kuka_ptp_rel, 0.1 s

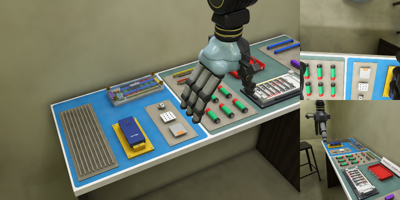R joints 23 28 16 116 -13 37 -88, 631 -93 190, 0 0 -100, 0 100 0, 152, tips 0 -92 176, 30 90 178, 0 90 178, -30 90 178. Torso joints 549. Base. Camera 146 287 670, 73 -28 -62, -40 -91 -7

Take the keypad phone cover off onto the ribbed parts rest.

PTP_REL {A1 0.01, A2 -0.05, A3 0.01, A4 0.05, A5 0.01, A6 -0.02, A7 0.00}
SET_base({forward 27.3, left 0.0, turn_left -0.05})
